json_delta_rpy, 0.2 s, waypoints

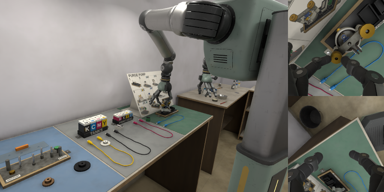R 462 -313 148, 1 0 -100, -98 18 -1, 50, tips 0 -35 145, 23 103 129, 0 33 147, -23 101 131. L 515 5 90, 1 -1 -100, -50 -86 0, 17, tips 0 18 144, 23 -85 142, 0 -16 145, -23 -85 142. Base. Camera -362 702 427, 82 -51 -26, -51 -86 7

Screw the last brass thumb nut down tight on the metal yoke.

{"right": {"position": {"x": 0.2, "y": 0.3, "z": -0.5}, "rotation": {"roll": -0.1, "pitch": 0.0, "yaw": 0.0}, "thumb": {"thumb_x": 0.0, "thumb_y": -0.4, "thumb_z": 0.0}, "index": {"index_x": 0.0, "index_y": 0.1, "index_z": -0.1}, "middle": {"middle_x": 0.0, "middle_y": 0.1, "middle_z": -0.1}, "ring": {"ring_x": 0.0, "ring_y": 1.9, "ring_z": -1.8}}, "left": {"position": {"x": 0.0, "y": 0.5, "z": -1.4}, "rotation": {"roll": 0.0, "pitch": 0.0, "yaw": 0.1}, "grip": 0.02, "thumb": {"thumb_x": 0.0, "thumb_y": -4.2, "thumb_z": -1.5}, "index": {"index_x": 0.0, "index_y": -2.8, "index_z": -1.5}, "middle": {"middle_x": 0.0, "middle_y": 3.5, "middle_z": -0.8}, "ring": {"ring_x": 0.0, "ring_y": -2.3, "ring_z": -1.0}}, "base": {"forward": 0.2, "left": 0.0, "turn_left": 0.0}}
